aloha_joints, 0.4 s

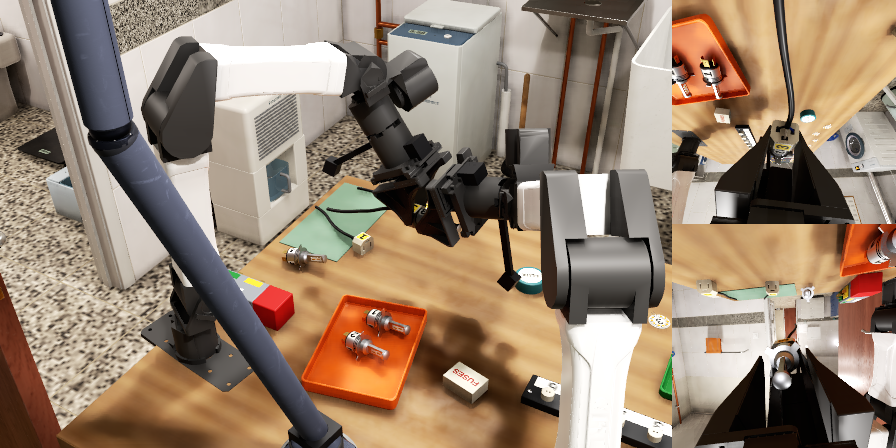R joints 39 18 106 -6 42 -30, 378 103 142, -1 95 -31, -99 -6 -14, 54. L joints 21 2 100 57 65 -64, 375 139 140, 14 -51 -85, 99 5 14, 32. Camera -392 -417 779, 60 56 -57, 66 -75 -5
[0.367, 0.043, 1.739, 1.002, 1.129, -1.116, 0.42, 0.682, 0.312, 1.850, -0.112, 0.726, -0.521, 0.72]

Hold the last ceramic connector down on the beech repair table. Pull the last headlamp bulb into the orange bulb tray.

[0.367, 0.043, 1.739, 0.998, 1.132, -1.116, 0.29, 0.683, 0.315, 1.843, -0.106, 0.723, -0.520, 0.29]
